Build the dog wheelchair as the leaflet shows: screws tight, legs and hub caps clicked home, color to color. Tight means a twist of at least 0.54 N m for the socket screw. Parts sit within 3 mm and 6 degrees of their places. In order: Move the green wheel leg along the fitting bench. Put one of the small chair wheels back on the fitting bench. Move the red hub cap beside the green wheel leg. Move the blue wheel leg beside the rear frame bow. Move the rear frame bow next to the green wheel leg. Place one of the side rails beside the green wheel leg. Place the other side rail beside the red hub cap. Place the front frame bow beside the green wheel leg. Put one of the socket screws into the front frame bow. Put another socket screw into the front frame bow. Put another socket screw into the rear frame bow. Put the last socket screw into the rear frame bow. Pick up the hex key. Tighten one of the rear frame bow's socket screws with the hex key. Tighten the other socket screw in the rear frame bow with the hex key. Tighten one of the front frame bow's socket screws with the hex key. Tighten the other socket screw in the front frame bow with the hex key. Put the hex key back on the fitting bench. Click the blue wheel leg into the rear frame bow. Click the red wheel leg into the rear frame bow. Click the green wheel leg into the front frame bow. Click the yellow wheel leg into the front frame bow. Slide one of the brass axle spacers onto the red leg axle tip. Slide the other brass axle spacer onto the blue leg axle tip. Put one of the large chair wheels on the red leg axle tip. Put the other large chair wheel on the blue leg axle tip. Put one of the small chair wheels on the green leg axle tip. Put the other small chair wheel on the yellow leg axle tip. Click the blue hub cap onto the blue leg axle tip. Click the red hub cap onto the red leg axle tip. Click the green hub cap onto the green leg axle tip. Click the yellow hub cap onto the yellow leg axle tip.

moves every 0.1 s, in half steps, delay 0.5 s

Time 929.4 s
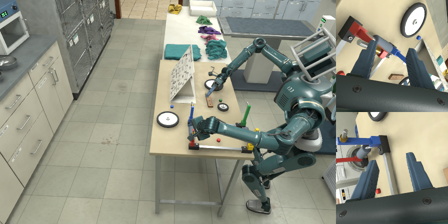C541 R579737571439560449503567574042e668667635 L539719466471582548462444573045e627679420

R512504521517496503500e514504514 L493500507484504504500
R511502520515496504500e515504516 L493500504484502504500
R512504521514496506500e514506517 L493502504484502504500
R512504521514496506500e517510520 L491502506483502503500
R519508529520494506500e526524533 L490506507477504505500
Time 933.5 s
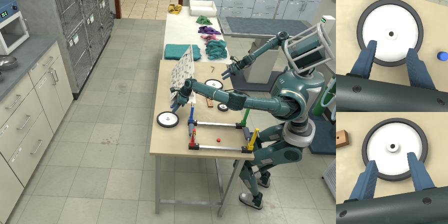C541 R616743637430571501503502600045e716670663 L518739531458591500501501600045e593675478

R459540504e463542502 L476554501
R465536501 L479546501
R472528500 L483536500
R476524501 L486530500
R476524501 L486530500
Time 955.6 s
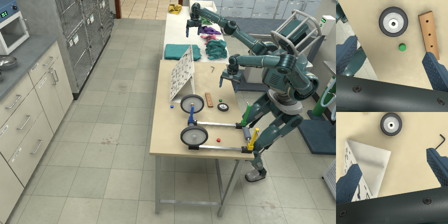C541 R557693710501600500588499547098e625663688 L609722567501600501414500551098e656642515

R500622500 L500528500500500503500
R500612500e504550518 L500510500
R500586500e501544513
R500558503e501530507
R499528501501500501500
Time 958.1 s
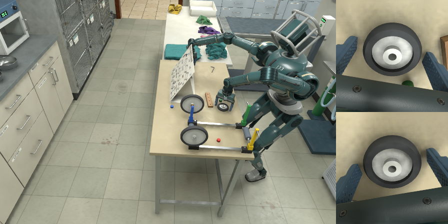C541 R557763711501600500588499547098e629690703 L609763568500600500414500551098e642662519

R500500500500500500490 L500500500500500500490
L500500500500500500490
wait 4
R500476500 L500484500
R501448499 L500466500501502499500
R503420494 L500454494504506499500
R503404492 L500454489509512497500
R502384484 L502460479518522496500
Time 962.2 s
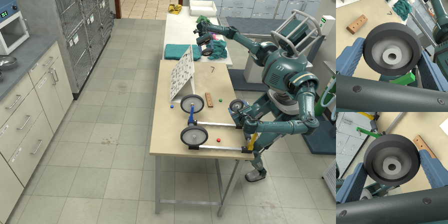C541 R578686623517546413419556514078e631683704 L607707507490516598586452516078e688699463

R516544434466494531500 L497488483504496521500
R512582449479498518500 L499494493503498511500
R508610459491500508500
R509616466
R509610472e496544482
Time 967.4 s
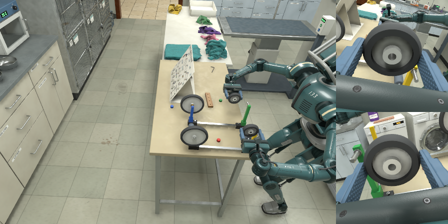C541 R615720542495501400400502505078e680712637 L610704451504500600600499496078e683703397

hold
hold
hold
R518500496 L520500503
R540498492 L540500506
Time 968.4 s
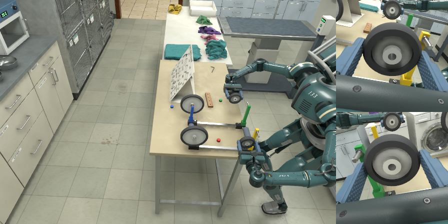C541 R619720541496501400400502504078e682712639 L615722452503500600600499497078e687709396

R512500486 L513500513
R503500492
L500500503
hold
hold
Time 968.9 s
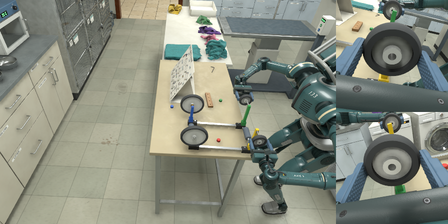C541 R633720537496500400400501505078e689712643 L629721455503501600600500497078e700704390

R499500499
R499500496 L501498504
R499500490 L501498510
R499500487 L500498511
R500500489 L500500511
R500500489 L500500511
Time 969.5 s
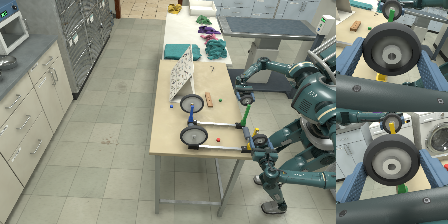C541 R633720536496500400400501504078e689712643 L630721456504501600600500496078e700704390

R500500489 L500500511e497494500
R499500490 L500500511
R499500490 L501500510
R500500489 L501500510
R500500489e493498496 L500500511
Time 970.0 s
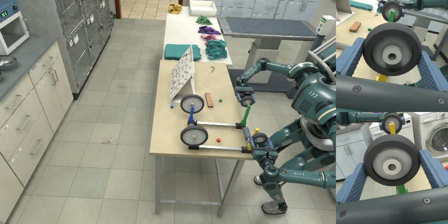C541 R633720533496500400400501504078e687713642 L630721459503501600600500497078e699704390

R500500489e493498496 L501500513
R499500487e493500496 L501500513
R499500487e493502496 L501500510
R500498489e493500496 L501500510
R499500490e494500497 L500500511
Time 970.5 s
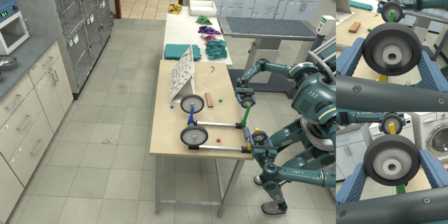C541 R633720530496500400400501504078e685713641 L630721462504501600600500496078e699704390

R499500490 L500500511
R500500489 L500500511
R500500489 L500500508
R500500500 L500500500
hold
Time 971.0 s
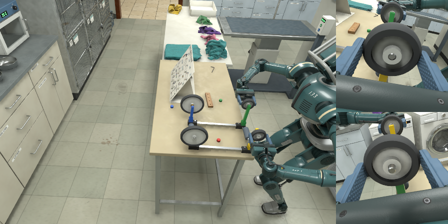C541 R633720527496500400400501504078e683713639 L630721465504501600600500496078e698704390

hold
hold
hold
hold
R501500507
R503500517
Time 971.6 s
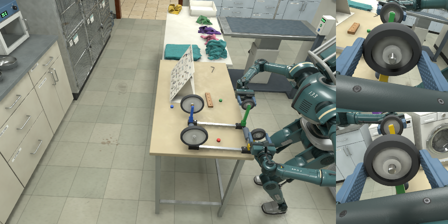C541 R632720527496500400400501504078e682714639 L630721466504501600600500496078e698704390

R503498523499502499500
R501498521
R501498521
R500498520
R497498520
R496498518
R493498518
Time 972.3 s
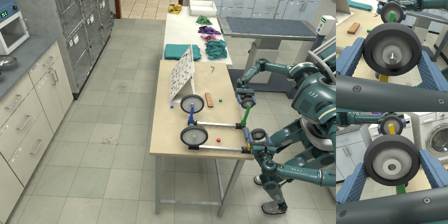C541 R633720531495500400400502505078e685713641 L630721466504501600600500496078e698704390

R488498517
R474502517
R457502519
R447500518
R442500515
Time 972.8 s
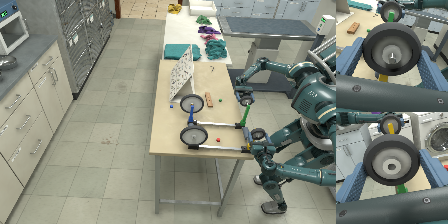C541 R632720536495500400400502505078e688712643 L630721466504501600600500496078e698704390

R445500512
R456500509503500500500
R476500504
hold
hold
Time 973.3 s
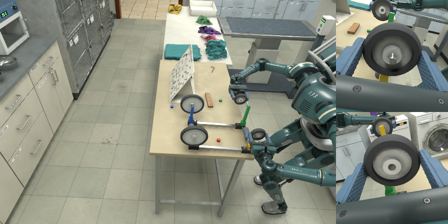C541 R619720541495500400400502505078e683713639 L630721466504501600600500496078e698704390

hold
R517500497e508494509
R538500493497500500500e520492517
R557498489e529496522
R565500487
R562500487500498500500
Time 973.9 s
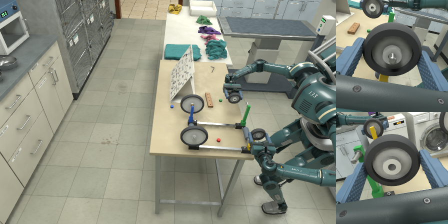C541 R615720542495501400400502505078e680713637 L630721466504501600600500496078e698704390

R550498488
R528500486499498501500
R512500486
hold
R500498497
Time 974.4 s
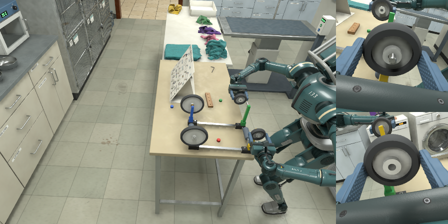C541 R627720539495500400400502505078e687712642 L630721466504501600600500496078e698704390

hold
hold
hold
R499502496
R499502490
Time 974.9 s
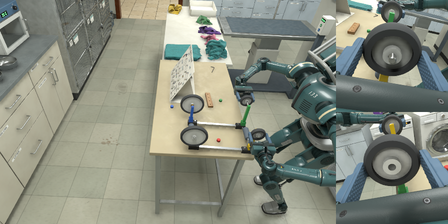C541 R633720536496499400400501504078e688712643 L630721466504501600600500496078e698704390

R499500487
R500500489
R500500489
R500500489
R500500489
R500500489
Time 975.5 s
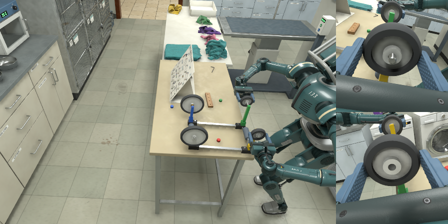C541 R632720534496499400400502504078e687713642 L630721466504501600600500496078e698704390

R500500489
R500500489
R499500487
R499498487
R499500490
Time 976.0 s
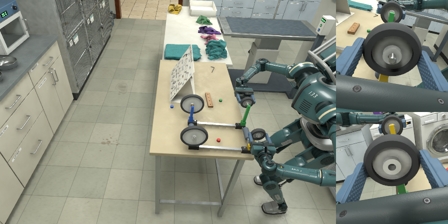C541 R632720531496499400400501504078e685714641 L630721466504501600600500496078e698704390

R499500490
R500500489
R500500489
R500500489
R499500490
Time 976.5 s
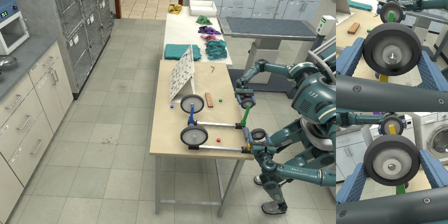C541 R632720528496499400400502504078e683714639 L630721466504501600600500496078e698704390

hold
R500500500 L500500500
hold
hold
hold
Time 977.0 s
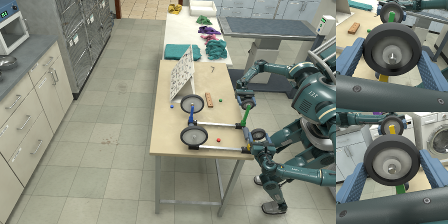C541 R632720526496499400400502504078e682715638 L630721466503501600600500497078e698704390

hold
hold
R500498500 L501500501
R500498500501500499500 L503500503497498500500
R500498500
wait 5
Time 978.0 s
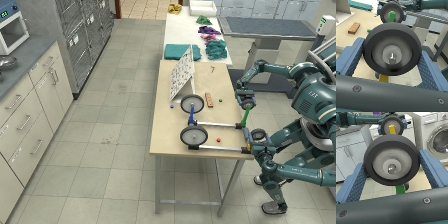C541 R632720526496500400400502504078e682714638 L630721466503502600600500497078e699704390

hold
R500498500500500500510
R500498500500500500504
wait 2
R500502500500500500515 L500500500500500500510
hold
R500500500
hold
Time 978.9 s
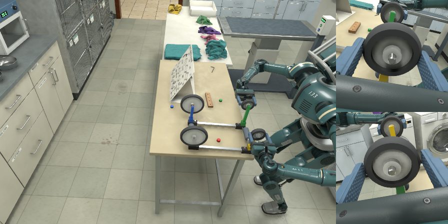C541 R632720526496500400400502504082e682714638 L630721466503502600600499497078e699704390

hold
L500500500500500500490
hold
hold
R500500503 L500500500500500500511
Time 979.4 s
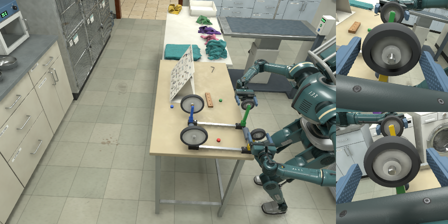C541 R632720526496500400400502504097e682714638 L630721466503502600600499497088e699704390

R501500524
R502500548500500500497 L500500500500500500516
R505502562506500500500 L500500494
R509504567517500500488 L500500486
R516504571538498499500 L499500467
R523508575557498498487 L499498453
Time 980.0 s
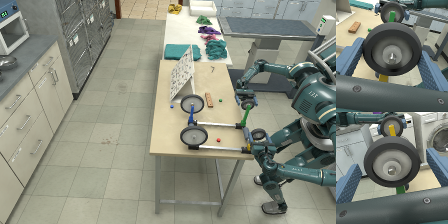C541 R632720527496500400400502504097e683714639 L630721466503502600600499497086e699704390

R523508578562500498500 L498498452
R522510579562500498482 L499500462
R520510578561500497500 L500500480
R520508578561500497480
R523506581562500498500
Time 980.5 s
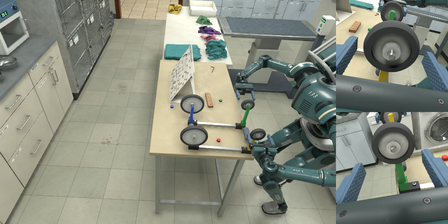C541 R636721547497526403400502503076e694701648 L630721460503502600600499497098e700703389

R523504584565500498485
R524502588567498497500e497470497
R524502591568498495500
R523500587564498497500
R523498581559498498500
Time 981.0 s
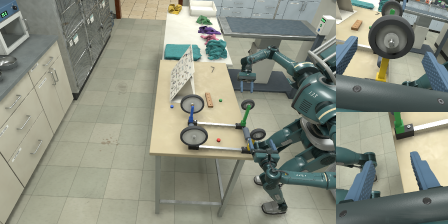C541 R641723566498570428400501505045e701691651 L630721454503502600600499497098e701703389

R516498562547498496500
R511498543533498496500
R505500520517498497500
R503500506
hold
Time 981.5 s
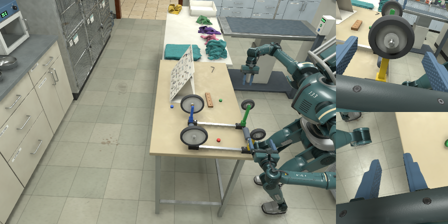C541 R647723590500598480400501505034e701685651 L630721455503502600600499497098e701703389

R501500499500500500500
hold
hold
B501500501
B507502510
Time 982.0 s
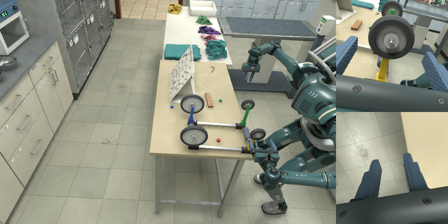C541 R649723598501600500400501504034e700684650 L630721455503502600600499497098e701703389

B519505526
B532510544
B542513556
B546514561
L499500499 B544513559
B537511551
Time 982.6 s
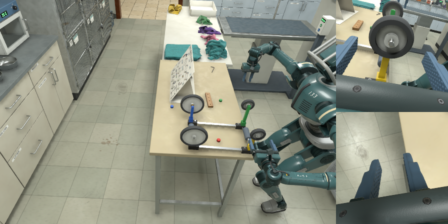C541 R641723592501600500400501499034e692684648 L628721448497502600600500503098e702703387

B526508537
B513504518
hold
hold
hold
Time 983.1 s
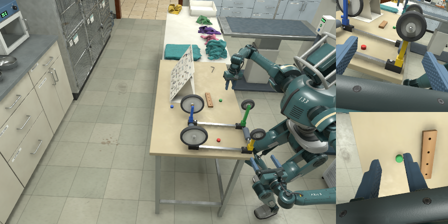C541 R605723563502600500402502478034e643684628 L623721419477502597597499523098e708703376

hold
hold
hold
R484506501497512506500 L491500520494506500496
R466514502494524511500 L481502544490514498485
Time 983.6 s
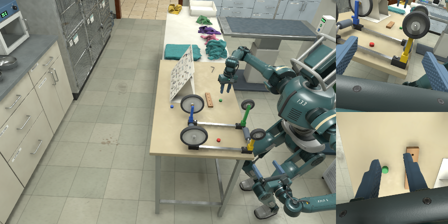C541 R603723560501600500403501477034e637684625 L623721417475502597597499525098e709703374

R445522503490538515500 L469506569482524498500
R431528503487550521500 L462508587473532501484
R421530505484558524500 L456508598466538502500
R414532506483562525500 L453510604459540504484e375492535
R409534507480562525500 L452512605455538505500
R409534507477562525500 L449510603452536508484
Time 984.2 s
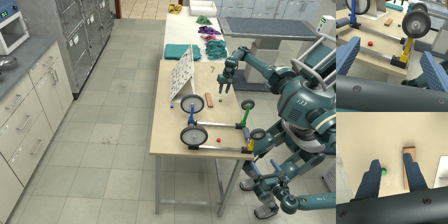C541 R598725561496600497401495489034e637685625 L620721423482507598598500518083e701705375

R409532507477560525500 L448512601449534511500
R407532507474560525500 L446512600447530515494
R405534509471560525500e482510487 L443512600446528519500
R405534509471560525500e478510483 L444514594446524522500
R402534509470560524500e469512477 L451536581453518521500
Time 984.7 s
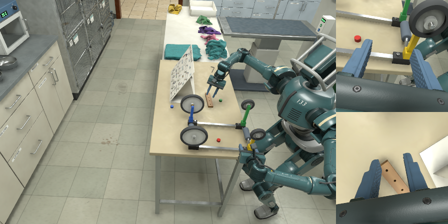C541 R576734562471595491413478544034e637689625 L608724451516541590598502481053e668703386

R401536510469558525500 L461562563466514517500
R405534509470554524500 L473582543479508512500
R414532509473548521500 L481590529486504508500
R432524508477536517500 L488574517491502506500
R453516504484524513500 L494552511
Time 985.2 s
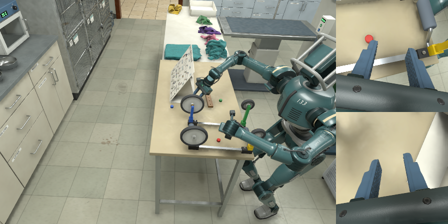C541 R551743564447584493456480588034e631692621 L593728477527581552589500454043e642690413

R477506503493514507500 L497526506499500501500
hold
hold
R500500500
L500500500
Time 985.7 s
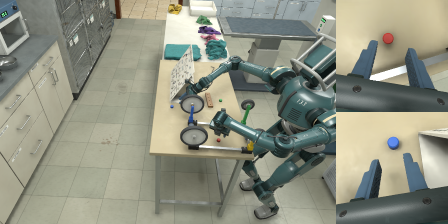C541 R529751567432573500499499600034e623698613 L587747486523591536586499449043e637696424

hold
R492506500 L501508504
R480518500 L504524510e499504504
R473526501 L507534516
R473528501 L507536516
R475526500 L507534516
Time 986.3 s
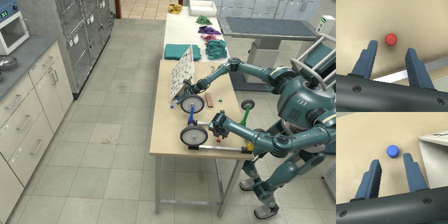C541 R527752567430572502503500600034e623699612 L587750486522591536586499449043e637696424

R476524501 L507532513
R477520500 L507528510
R479520501 L507526510
R486516500 L506520509
hold
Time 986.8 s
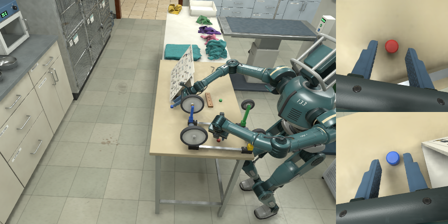C541 R520758567430572502503500600034e619702607 L588758490522591536586499449043e636699426

hold
R500498500499500501466 L500498500500500500460
L500500500500500500460
L499500501500500500460
L500500500500500500467
